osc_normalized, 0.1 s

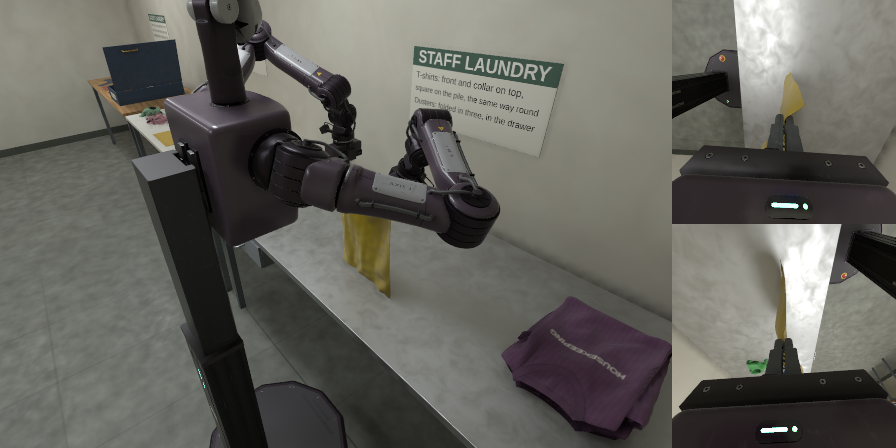R 435 -104 1153, 0 42 -91, -100 1 0, 2. L 436 116 1154, 0 0 -100, 100 -1 0, 2. Base. Camera -244 -774 1693, 49 69 -54, 80 -60 -4

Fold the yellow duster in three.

[-0.002, -0.003, 0.003, 0.000, 0.000, 0.000, 0.95, 0.000, 0.000, 0.000, 0.000, 0.000, 0.000, 0.93, 0.000, 0.000, 0.000]
